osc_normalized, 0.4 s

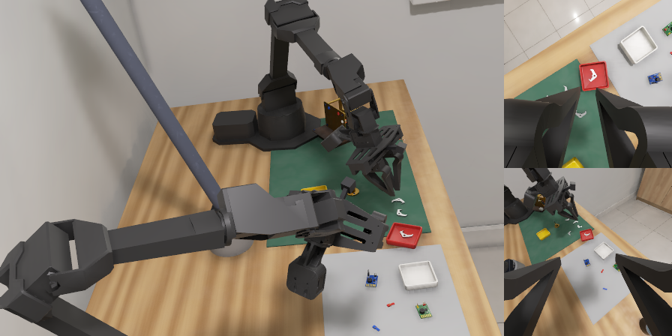R 285 -233 228, 28 72 -64, 89 -44 -11, 66. L 344 22 108, 27 -13 -95, -48 -88 -2, 19. Camera 337 -982 817, -22 82 -53, 97 16 -16

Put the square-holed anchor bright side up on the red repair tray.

[0.000, 0.000, 0.000, 0.000, 0.000, 0.000, -1.00, -0.043, 0.070, 0.109, -0.004, 0.000, -0.002, 0.43]
